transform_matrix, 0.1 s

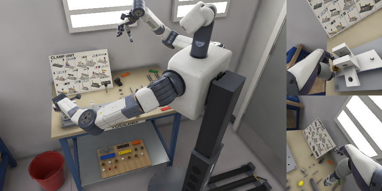R 591 -73 462, 0 0 -100, 100 0 0, 96, tips 15 -12 123, 21 106 124, 4 106 125, -13 107 122, -28 104 102. L 692 379 59, 1 0 -100, -97 26 -1, 10, tips 7 -29 125, 24 -64 126, 7 -44 70, -10 -41 62, -22 -41 56. Base. Camera -319 777 1015, 51 -58 -63, -74 -67 2
right matrix: 0.000 1.000 0.000 0.591 1.000 0.000 0.000 -0.073 0.000 0.000 -1.000 0.462; gripper: 0.096; thumb: 0.015 -0.012 0.123; index: 0.021 0.106 0.124; middle: 0.004 0.106 0.125; ring: -0.013 0.107 0.122; little: -0.028 0.104 0.102
left matrix: -0.255 -0.967 0.013 0.692 -0.967 0.255 0.002 0.379 -0.005 -0.012 -1.000 0.059; gripper: 0.010; thumb: 0.007 -0.029 0.125; index: 0.024 -0.064 0.126; middle: 0.007 -0.044 0.070; ring: -0.010 -0.041 0.062; little: -0.022 -0.041 0.056
base: 0.000 0.000 0.000

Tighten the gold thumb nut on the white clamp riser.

right matrix: 0.000 1.000 0.000 0.592 1.000 0.000 0.000 -0.073 0.000 0.000 -1.000 0.462
left matrix: -0.256 -0.967 0.012 0.693 -0.967 0.256 0.002 0.379 -0.005 -0.012 -1.000 0.059; gripper: 0.000; thumb: 0.008 -0.047 0.122; index: 0.024 -0.048 0.121; ring: -0.010 -0.041 0.063; little: -0.021 -0.041 0.055
